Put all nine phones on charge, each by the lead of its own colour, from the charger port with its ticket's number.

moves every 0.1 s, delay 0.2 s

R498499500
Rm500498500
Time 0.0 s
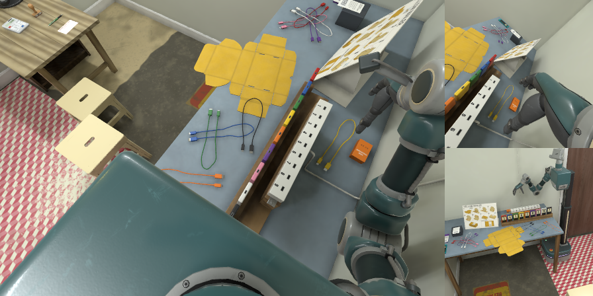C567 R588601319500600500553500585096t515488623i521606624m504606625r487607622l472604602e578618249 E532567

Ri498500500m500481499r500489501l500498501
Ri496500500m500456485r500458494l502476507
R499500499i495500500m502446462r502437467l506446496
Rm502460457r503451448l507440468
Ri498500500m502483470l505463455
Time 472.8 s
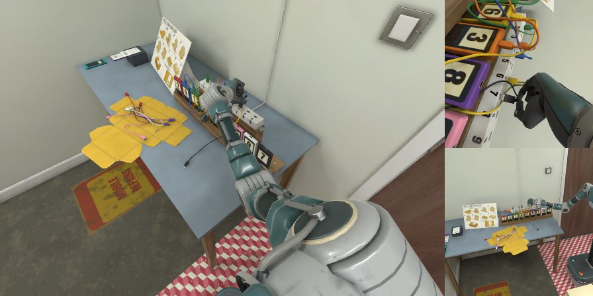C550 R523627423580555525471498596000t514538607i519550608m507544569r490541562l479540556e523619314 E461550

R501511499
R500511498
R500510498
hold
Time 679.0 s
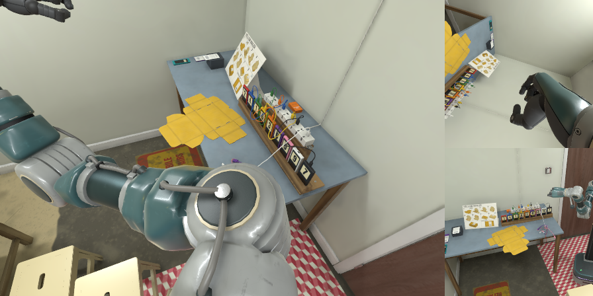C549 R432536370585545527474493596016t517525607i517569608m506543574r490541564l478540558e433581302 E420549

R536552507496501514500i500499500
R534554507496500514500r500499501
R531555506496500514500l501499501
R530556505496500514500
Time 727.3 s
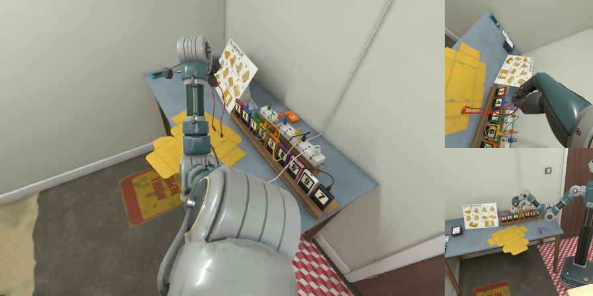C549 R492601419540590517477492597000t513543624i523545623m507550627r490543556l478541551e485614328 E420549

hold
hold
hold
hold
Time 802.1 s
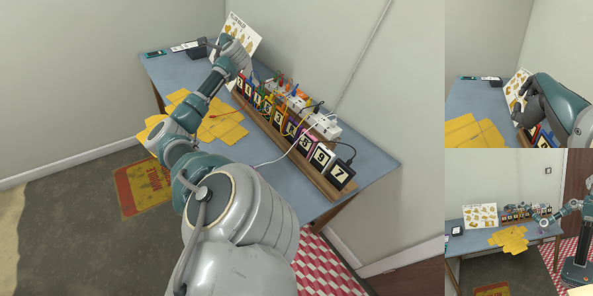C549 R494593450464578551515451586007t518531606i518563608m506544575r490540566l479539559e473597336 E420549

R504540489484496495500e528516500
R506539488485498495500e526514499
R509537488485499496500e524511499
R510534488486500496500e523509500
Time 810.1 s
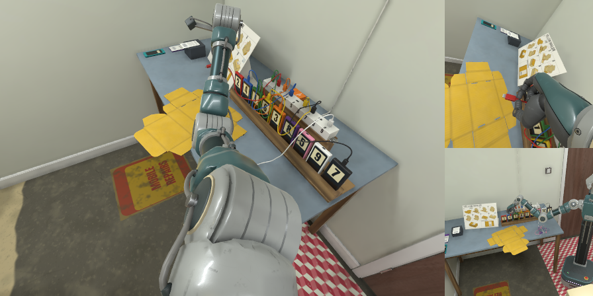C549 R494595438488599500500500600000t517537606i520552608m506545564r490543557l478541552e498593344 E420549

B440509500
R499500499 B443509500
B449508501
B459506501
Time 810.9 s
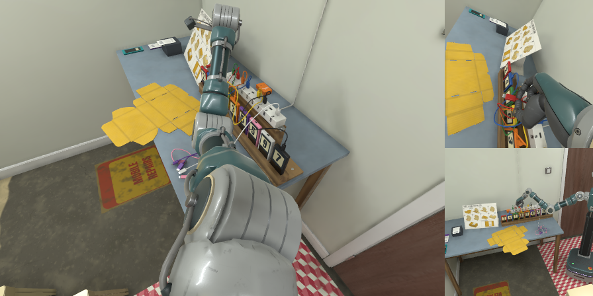C549 R493595438487599500500500600000t517537606i520552608m506545564r490543557l478541552e493593346 E420549

B493488514
B486482522
B480477529
B475472535
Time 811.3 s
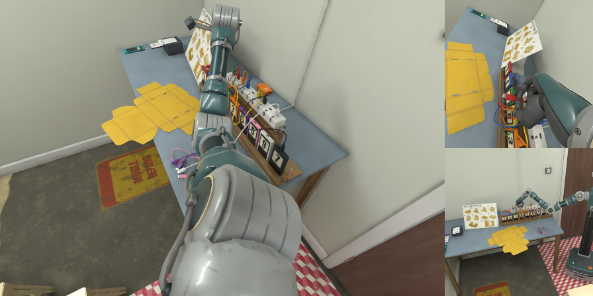C549 R493595438488599500500500600000t517537606i520552608m506545564r490543557l478541552e495593346 E420549

B472467541
B469462546
B467458551
B465455554
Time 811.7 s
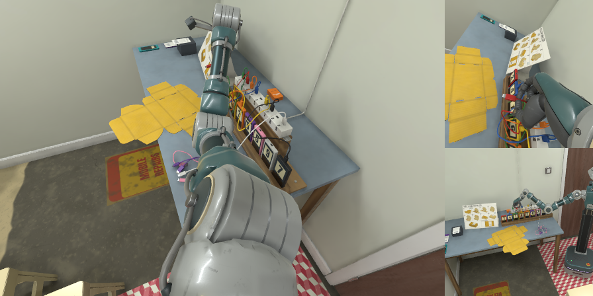C549 R493595438488599500500500600000t517537606i520552608m506545564r490543557l478541552e494593346 E420549

B464453557
B463452559
B463451560
R500499498 B463451560
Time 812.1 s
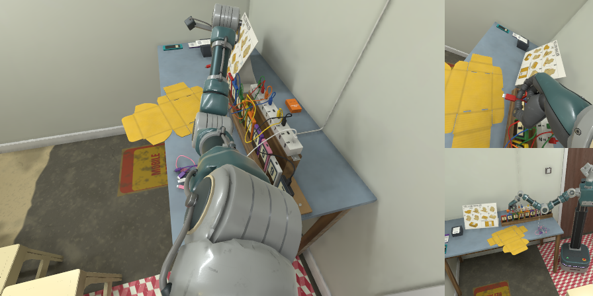C549 R493595438488599500500500600000t517537606i520552608m506545564r490543557l478541552e494593346 E420549

B463452559
B464454557
B466457553
B469460549
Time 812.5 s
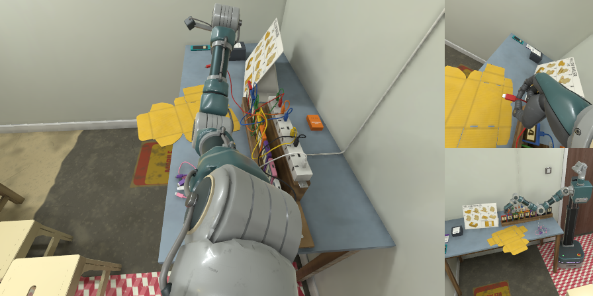C549 R493595438488599500500500600000t517537606i520552608m506545564r490543557l478541552e493593347 E420549

B472464544
B475468539
B478474533
B482479527
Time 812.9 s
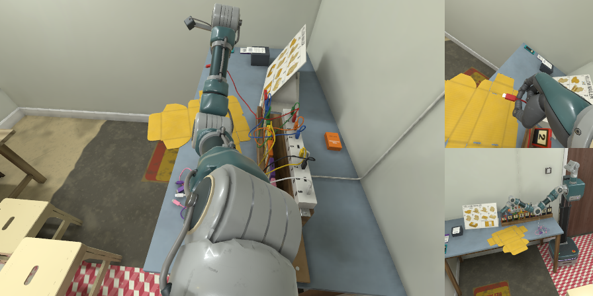C549 R493595438488599500500500600000t517537606i520552608m506545564r490543557l478541552e493593346 E420549

B487485519
B492491512
hold
hold
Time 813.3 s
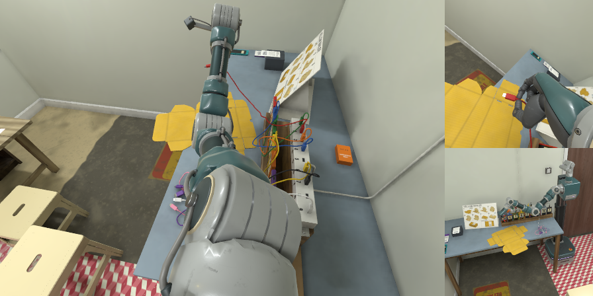C549 R493595438488599500500500600000t517537606i520552608m506545564r490543557l478541552e493593345 E420549

hold
hold
hold
hold
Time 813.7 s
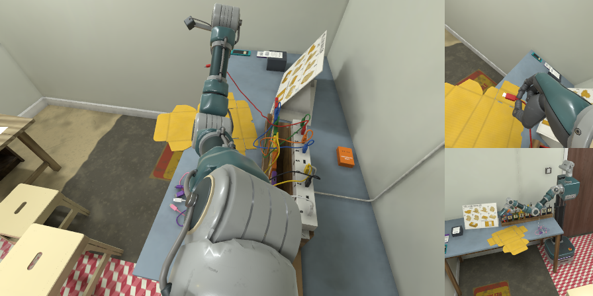C549 R493595438488599500500500600000t517537606i520552608m506545564r490543557l478541552e494593346 E420549

hold
hold
E499503
E494519
E486543
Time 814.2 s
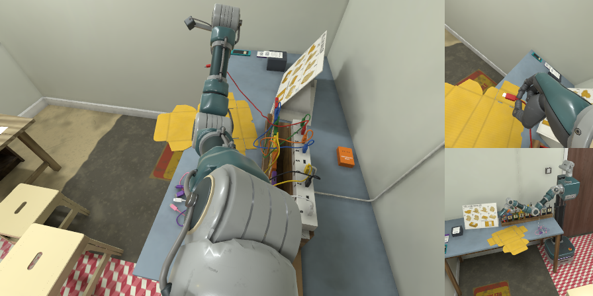C549 R493595438488599500500500600000t517537606i520552608m506545564r490543557l478541552e494593346 E420549

E480560
E480558
hold
hold
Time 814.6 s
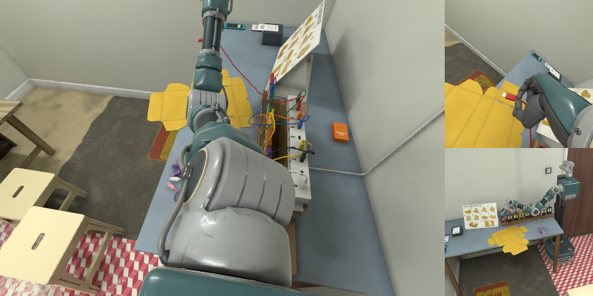C558 R482592440488599499495500600000t517537606i520552608m506545564r490543557l478541552e488591348 E417558

hold
hold
hold
hold
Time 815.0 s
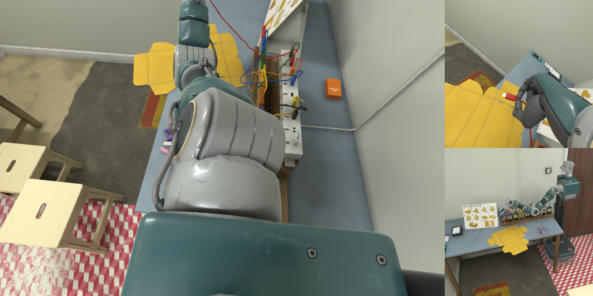C564 R475591441488599499491500600000t517537606i520552608m506545564r490543557l478541552e484589349 E415564

hold
R504499498501504495500t500505498i500495497
R508498496501508488500t501508496i501492495
R513497495501512481500m500500499r500500499l501500499
R519497494501515477500t501509495i501491494
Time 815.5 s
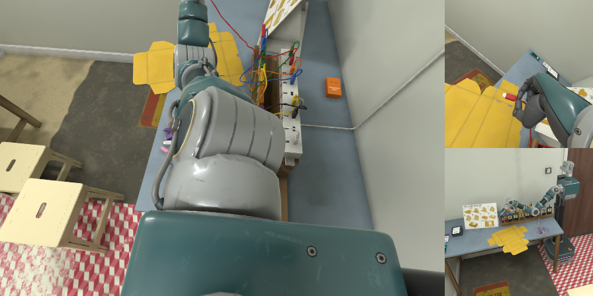C564 R477591440496600500497500600000t517537606i519552608m507545564r490543557l478541552e484590348 E415564

R531496492500516474500t501511494i501490493l500500499
R542495490499517472500t501512493i500489492
R551494489498516474500t502514492i500487491r500501499
R555494489497514476500t503515491i503486490
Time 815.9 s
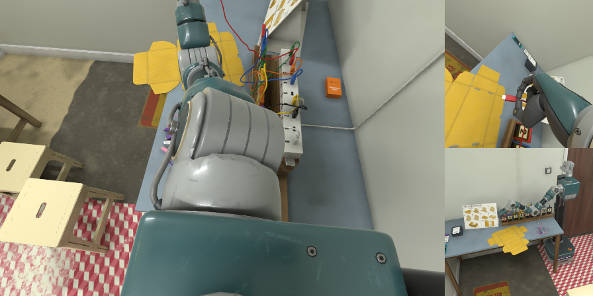C564 R490589438531595497519497598000t517538606i520552608m507545563r490543557l478541551e490591349 E415564

R558494488497513478500t502514492i502487491m500500499
R558494488496513478500t503515491i503486490
R557495488495514477500t503516490i503485489
R554496490494514475500
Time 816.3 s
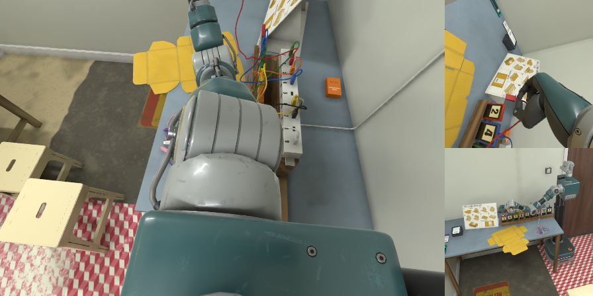C564 R511587434555582487534492594000t517538606i519551607m507545563r490543556l478541551e497592350 E415564

R545498492492515474500
R536500494491515473500
R526506495490514475500
R519513495491512479500t502512493i502488492
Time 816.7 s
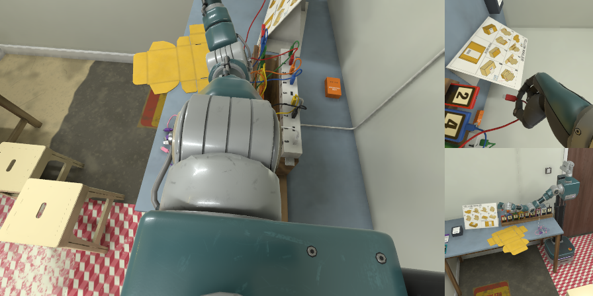C564 R534585430577552463551484585000t517538605i520551607m507545562r490543556l478541551e507590351 E415564

R513517495494508486500t502508496i501492495r500500499l500501499
R510518494496504492500t502507497i501493496
R505512495l501500500
R502505497
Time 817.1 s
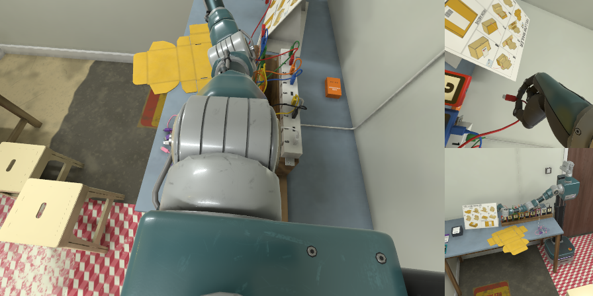C564 R540589428581531450557480580000t517538606i521551608m507545562r490543555l478542550e508587352 E415564

hold
Ri501492495
hold
hold
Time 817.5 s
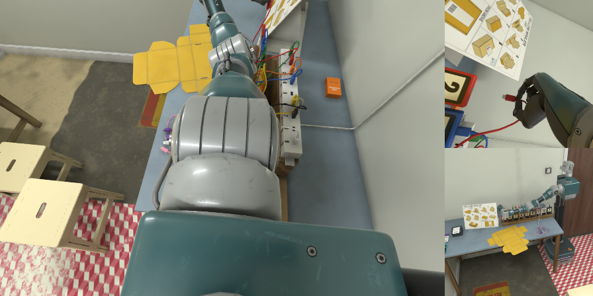C564 R541592427581529449557480580000t517538606i519551608m507545562r490543555l478542550e508588352 E415564

R500499497
R499499497
hold
hold
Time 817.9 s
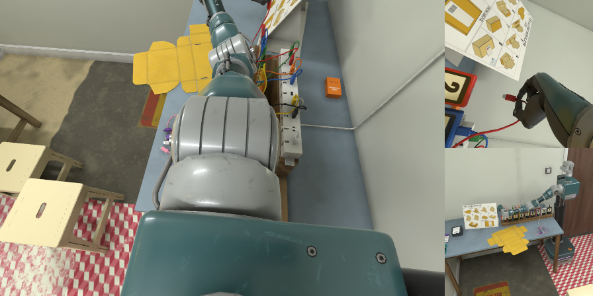C564 R541592427581529449557480580000t517538606i519551608m507545562r490543555l478542550e508588352 E415564

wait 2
R500500498e499492502
Re498489502
Re496486501
Re495485500
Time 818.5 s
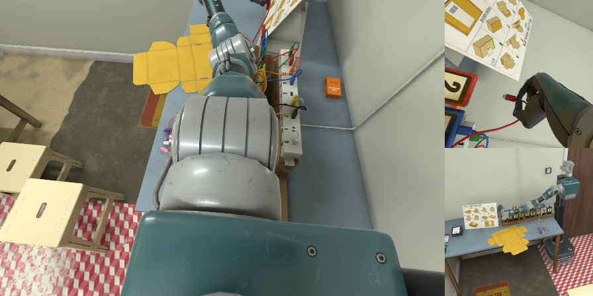C564 R540593427581529449557480580000t517538606i519551608m507545562r490543555l478542550e508588352 E415564

Re494482500
Re493480500
Re492478501
Re492478501
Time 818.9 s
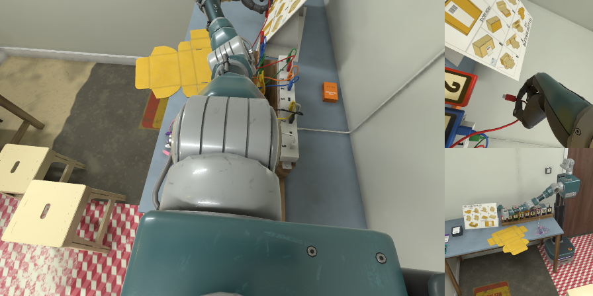C564 R540600427581529449557480580000t517538606i519551608m507545562r490543555l478542550e507589351 E415564

Re491478502
R501499497e491479502
Re492481502
Re493484503
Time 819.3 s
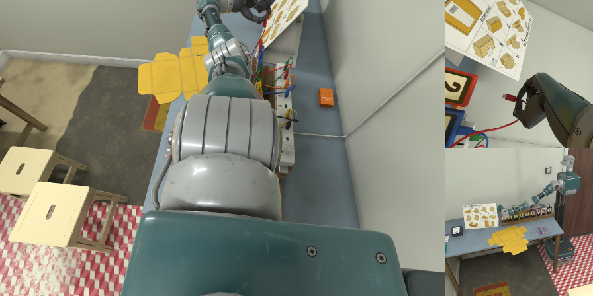C564 R540609427581529449557480580000t517538606i519551608m507545562r490543555l478542550e505590351 E415564

R500498497
hold
hold
hold
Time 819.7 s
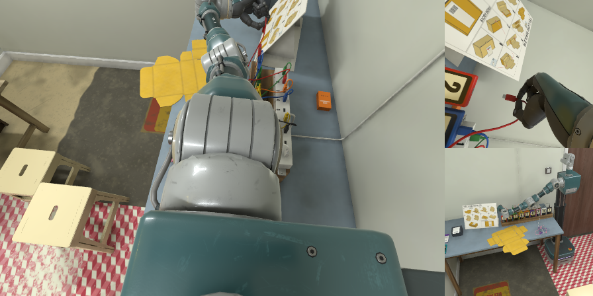C564 R540612427581529449557480580000t517538606i519551608m507545562r490543555l478542550e504590351 E415564

R500499497500499500500
R500501497500493500500
R500503496500487501500
R500506495500480501500
R500507495499476500500
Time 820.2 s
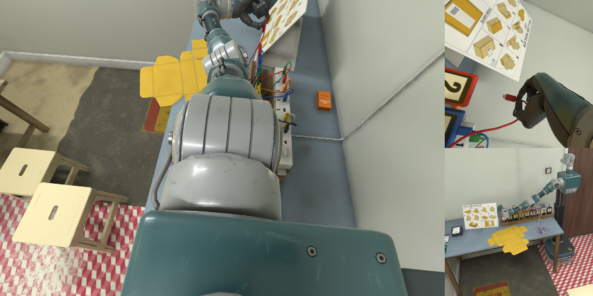C564 R540612428584529454552480583000t517538606i519551608m507545562r490543555l478542550e509597346 E415564

R500510495499474500500t502509496
R500512496500475500500t502508496
R499516496500480500500
R499519497500486500500
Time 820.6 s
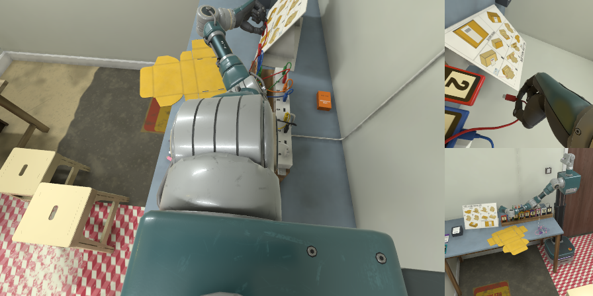C564 R540616428594529485521481596000t517538606i519552608m507545562r490543555l478542550e523610332 E415564

R499520499500493500500
R500517499
R500510499
hold
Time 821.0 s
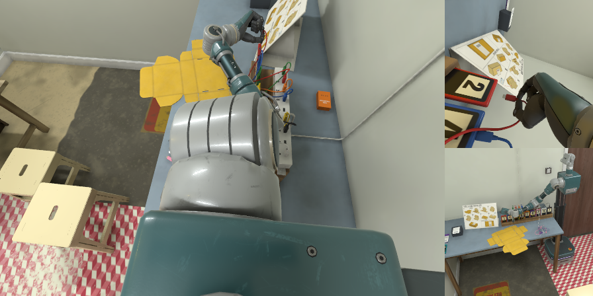C564 R540623428596529501504482598000t517538606i519551608m507545562r490543555l478542550e527614327 E415564

hold
hold
hold
hold
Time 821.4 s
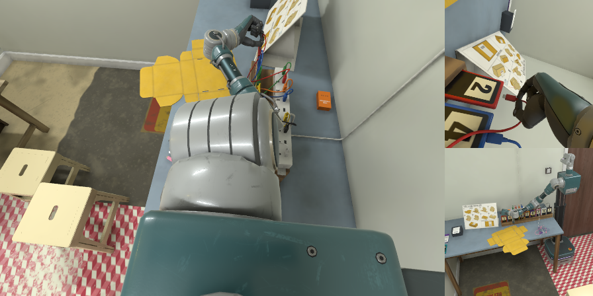C564 R540626428596529501504482598000t517538606i519551608m507545562r490543555l478542550e527614327 E415564

R499499500
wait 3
R499499499501499500500
R499500500
R499502499501499499500
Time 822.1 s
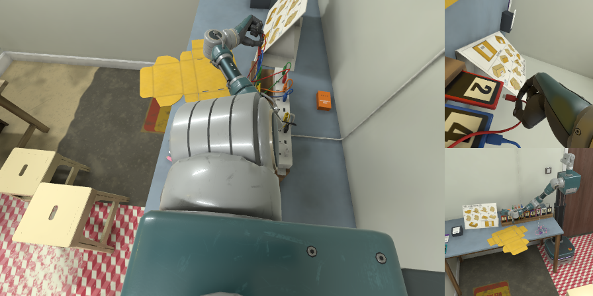C564 R540626428596529502504481598000t517538606i519551608m507545562r490543555l478542550e527614327 E415564

R500503499
R500505499
R500506499
R500505498
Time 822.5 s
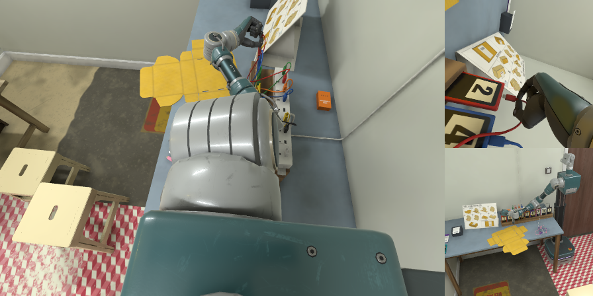C564 R540627429596528503503480598000t517538606i519551608m507545562r490543555l478542550e527614326 E415564

Rt502510495i502491494
Rt502512494i502489493
Rt503513493i503487492
R500503499t503515491i503485490
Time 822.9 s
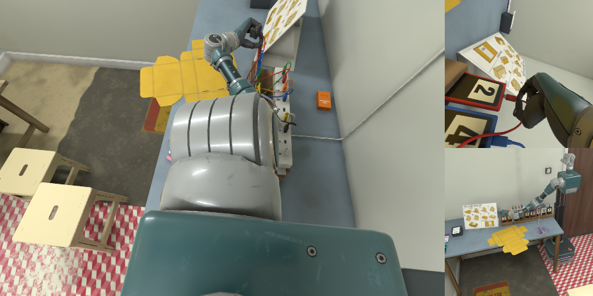C564 R540628429596528503503480598000t516538606i519552608m507545562r490543555l478542550e527614327 E415564

R500504499t504517490i504484488
hold
R501504498
hold
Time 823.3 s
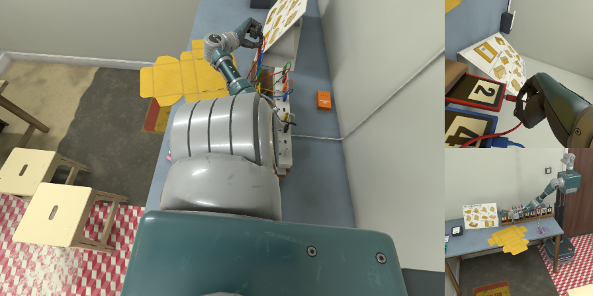C564 R540628429596528503503480598000t516539606i519552608m507545562r490543555l478542550e526614327 E415564

R501504498
hold
hold
R501497498499500500500
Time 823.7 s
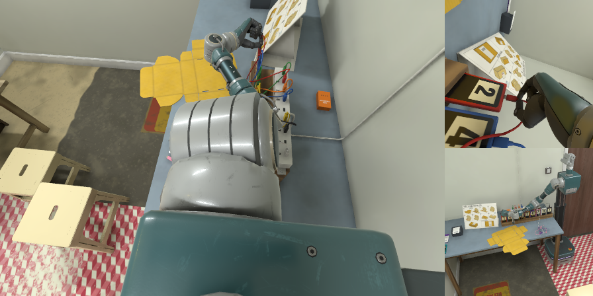C564 R540628429596528503503480598000t516539606i519552608m507545562r490543555l478542550e526614327 E415564

R501491497498500501500
R500491497
R500494498t503512493i503488492
Rt503508496i502492495
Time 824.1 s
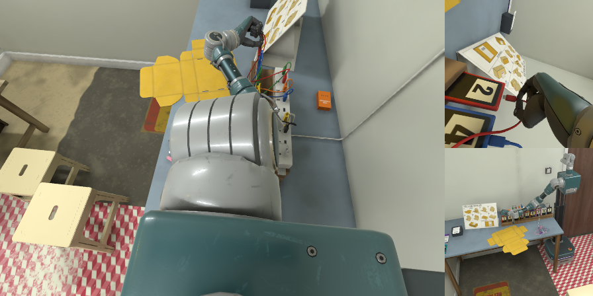C564 R540626429596529503503482598000t516539606i519551608m507545562r490543555l478542550e527614326 E415564

Rt503507496
hold
R499499498501500499500
R499500498504499499500
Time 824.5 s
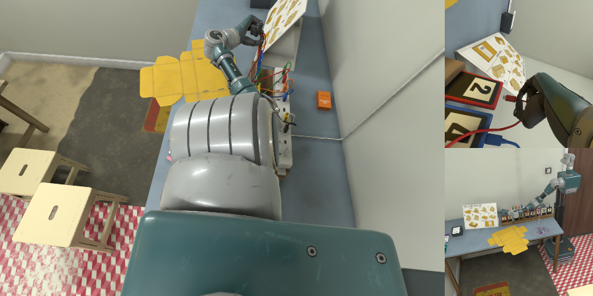C564 R540625428596529503503482598000t516538606i519551608m507545562r490543555l478542550e527614326 E415564

R499501499507497499500
R499501499506497500500
hold
hold
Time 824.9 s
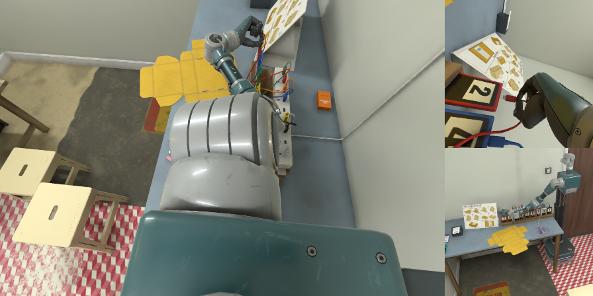C564 R540626429596528507500475597000t516538606i519551608m507545562r490543555l478542550e528615325 E415564

R500499499
hold
R500500499
R500502499
R500505499
R500507499
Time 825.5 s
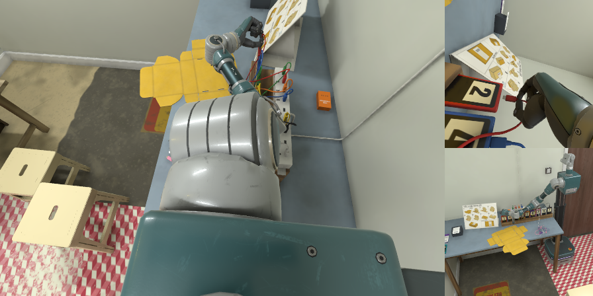C564 R540626429596528508500474597000t516538606i519551608m507545562r490543555l478542550e528615325 E415564

hold
Rt503509496
Rt503511495i502490493
Rt503512494i503488492
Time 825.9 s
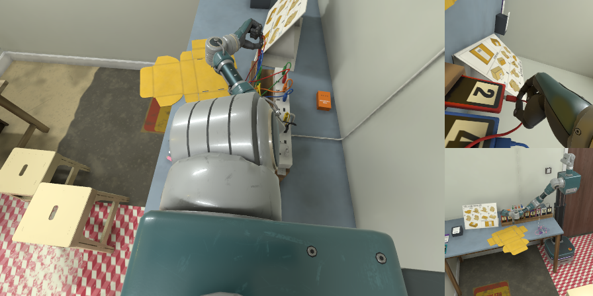C564 R540628429596528508500474597000t516538606i519552608m507545562r490543555l478542550e528615325 E415564

Rt504515492i503486490
R501503499t504516491i503485489
R501504499t504517490i504484488
R501505498
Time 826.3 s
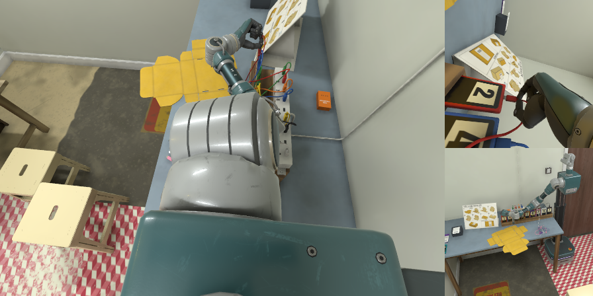C564 R540628429596528508500474597000t516538606i519551608m507545562r490543555l478542550e528615325 E415564

hold
R500504498
hold
hold
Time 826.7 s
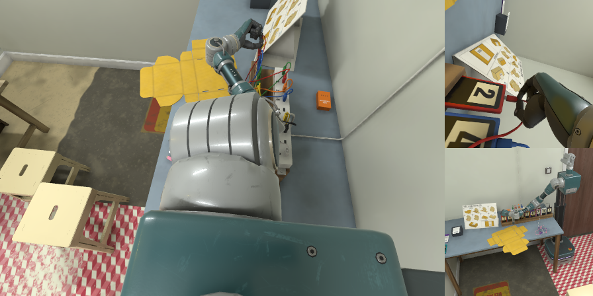C564 R540628429596528508500474596000t515539606i519551608m507545562r490543555l478542550e528615325 E415564

R500504498484501500500e499494507
R500505498472501500500
R500505498478500500500
R500507497490500500500
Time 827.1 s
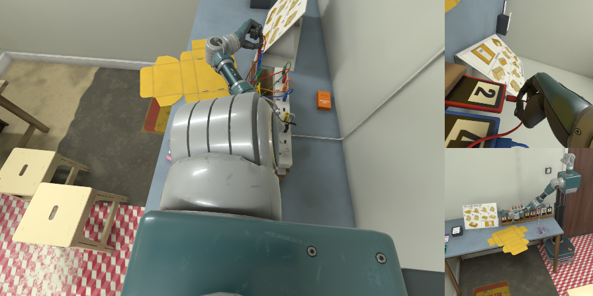C564 R540628429596529503500487599000t515539606i519551608m507545562r490543555l478542550e527613328 E415564

R501508496
R501509496
hold
R501507497
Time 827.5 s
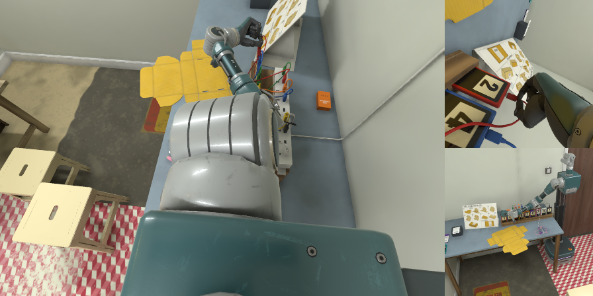C564 R540629430596529500500500600000t515539606i519552608m507545562r490543555l478542550e527613329 E415564

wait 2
R501504497
R500502497i504484489r500500501
R500500498t504511493i502490492m500500502r500499502l500499501
R500498498t503500499i500502497m500499504r500499503l501499503
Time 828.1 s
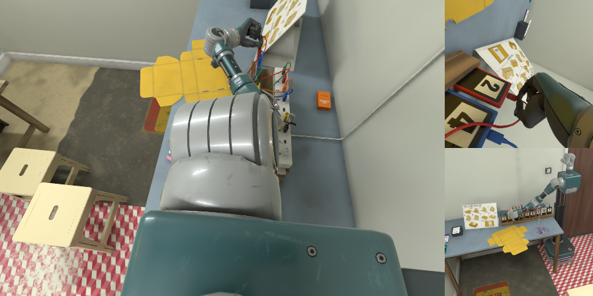C564 R540629429596529500500500600000t515539606i519552608m507545562r490543555l478542550e527613329 E415564

Rt502493501i498510500m500499510r500498508l501498507
Rt502491502i498511500m500500508r500498505l500499505
Rt501492501i499509501m500500507r500499503
R500499498t500497500i499503500r500500502l500500502
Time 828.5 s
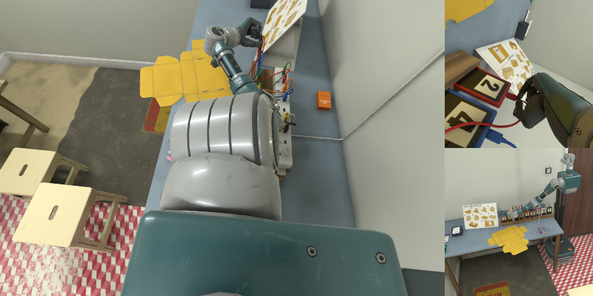C564 R540629429596529499501501600001t517535606i518558607m507544569r490541561l479540556e527613328 E415564

Rr500500502
Ri500499500r500500502
R498499499r500500502l501500501
R490499500
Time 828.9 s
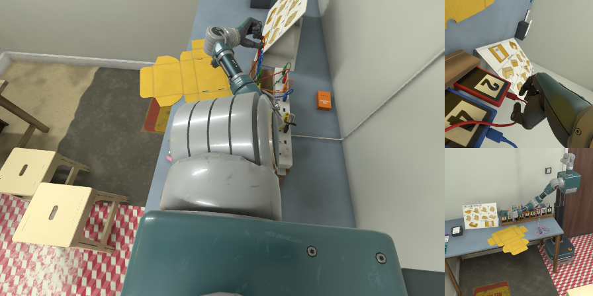C564 R540629429596529499501501600008t518530606i518563608m507544574r490541564l478540558e527613328 E415564

R479498501
R467495501501501503500l500500501
R460490501501503507500
R460486500500504512500
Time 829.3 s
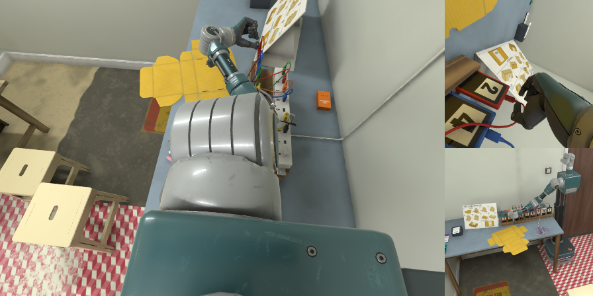C564 R535629429596529499501501600008t518530606i518563608m507544574r490541566l479539559e524613329 E415564

R466484498500505515500
R473485497501504514500
R480489497501504511500
R489493498500502507500
